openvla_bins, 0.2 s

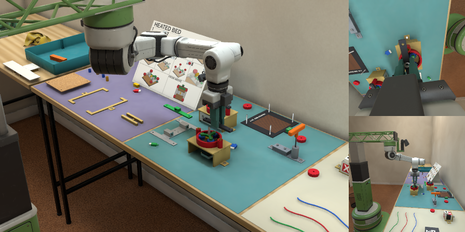R 144 20 1629, 4 88 47, -74 34 -58, 16. Base. Camera 934, -3 -88 -47

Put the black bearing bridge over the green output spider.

113 128 139 129 129 129 0 128 128 128
